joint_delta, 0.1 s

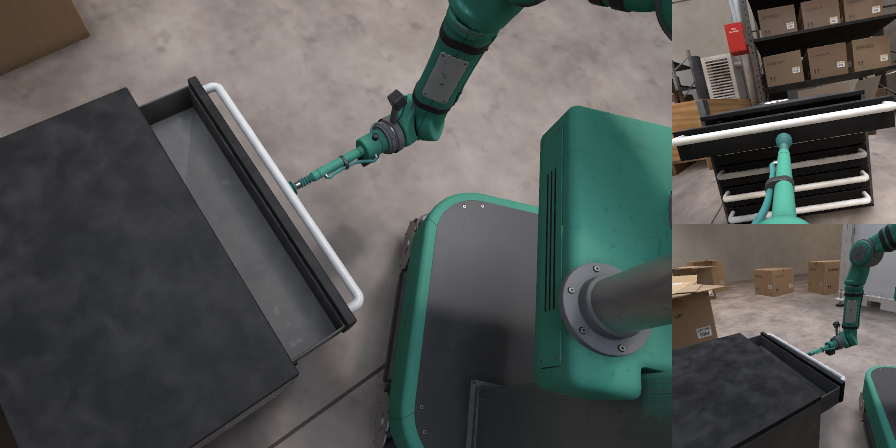R joints -47 92 16 72 56 109 -34, 131 520 351, -71 70 0, 70 71 0, 0. Torso joints 287. Camera -203 449 1067, 38 -3 -92, 20 -97 11

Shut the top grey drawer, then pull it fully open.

R461499502499542499501500
